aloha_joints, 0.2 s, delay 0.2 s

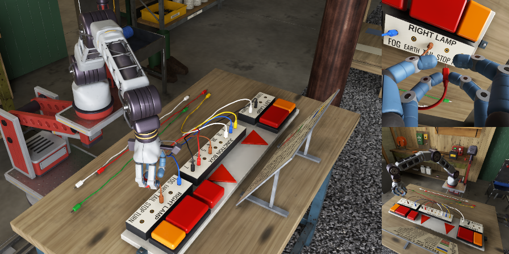R joints 30 42 61 1 73 37, 914 -351 1024, 7 -1 -100, 37 -93 4, 20, tips 18 -18 131, 18 18 131, -18 11 144, -18 -11 144. Torso joints 353. Base. Camera 1449 -960 1807, -45 67 -60, 83 56 1
[0.529, 0.736, 1.063, 0.026, 1.275, 0.654, 0.15, 0.018, -0.018, 0.131, 0.018, 0.018, 0.131, -0.018, 0.011, 0.144, -0.018, -0.011, 0.144, 0.353, 0.000, 0.000, 0.000]

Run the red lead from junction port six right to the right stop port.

[0.439, 1.004, 0.698, -0.199, 1.596, 0.620, 0.15, 0.018, -0.018, 0.131, 0.018, 0.018, 0.131, -0.018, -0.007, 0.135, -0.018, 0.007, 0.135, 0.353, 0.000, 0.000, 0.000]
